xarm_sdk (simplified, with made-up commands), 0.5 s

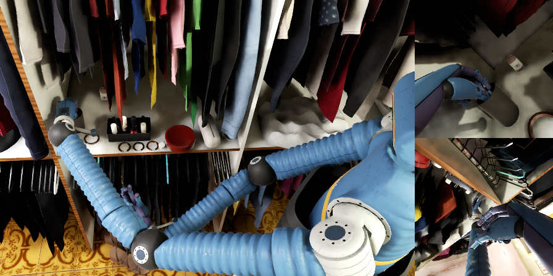R 653 317 928, 32 -4 95, 94 -12 -32, 44, tips 14 11 144, 24 71 143, 6 71 142, -9 32 70. L 1045 241 982, 43 -35 -83, -64 53 -56, 24, tips 14 -24 144, 24 -62 142, 6 -63 143, -9 -35 61. Camera 115 751 2058, 34 -55 -77, -79 -61 9
right.set_servo_cartesian([652.6, 317.4, 927.8, -18.7, 0.3, -97.1])
right.set_gripper_position(325)
right.move_thumb(14.4, 11.3, 144.3)
right.move_index(24.1, 70.7, 142.6)
right.move_middle(5.9, 70.9, 142.4)
right.move_ring(-8.8, 31.6, 70.5)
left.set_servo_cartesian([1045.1, 240.9, 982.2, -146.1, 0.1, -129.1])
left.set_gripper_position(176)
left.move_thumb(14.3, -23.6, 144.3)
left.move_index(24.2, -62.4, 141.8)
left.move_middle(5.6, -62.9, 142.5)
left.move_ring(-8.8, -34.8, 60.8)

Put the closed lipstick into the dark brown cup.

right.set_servo_cartesian([652.6, 317.6, 927.7, -18.7, 0.3, -97.1])
right.set_gripper_position(322)
right.move_thumb(14.5, 11.3, 144.4)
right.move_index(24.1, 70.8, 142.5)
right.move_middle(5.9, 70.9, 142.3)
right.move_ring(-8.8, 31.6, 70.6)
left.set_servo_cartesian([1045.2, 241.3, 996.7, -144.3, 0.1, -129.2])
left.set_gripper_position(178)
left.move_thumb(15.2, -22.9, 144.4)
left.move_index(22.9, -61.5, 141.8)
left.move_middle(6.3, -60.3, 141.7)
left.move_ring(-8.8, -31.6, 69.6)
